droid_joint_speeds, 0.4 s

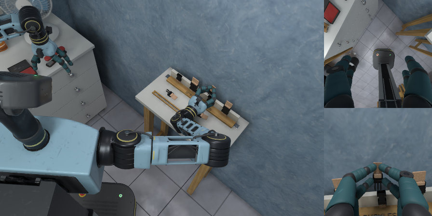R joints 61 88 -107 110 -38 -79 -131, 473 -560 131, 77 -63 8, -63 -77 -9, 3, tips 19 -10 129, 19 9 129, -19 16 131, -19 -17 131. L joints 115 37 -95 100 -69 96 -26, 444 116 268, 0 0 -100, 0 -100 0, 112, tips 19 66 131, 19 -66 131, -19 -66 131, -19 66 131. Torso joints 712. Base. Camera -208 -321 1043, 53 -2 -85, 5 -100 5

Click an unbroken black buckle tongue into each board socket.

[-0.02, -0.02, 0.00, -0.03, -0.02, -0.02, -0.02, 1.00, 0.000, 0.000, 0.000, 0.000, -0.002, -0.002, 0.000, 0.000, 0.000, 0.000, 0.000, 0.000, 0.00, 0.00, 0.00, 0.00, 0.00, 0.00, 0.00, 0.00, 0.000, 0.000, 0.000, 0.000, 0.000, 0.000, 0.000, 0.000, 0.000, 0.000, 0.000, 0.000, 0.000, 0.000, 0.000, 0.000]
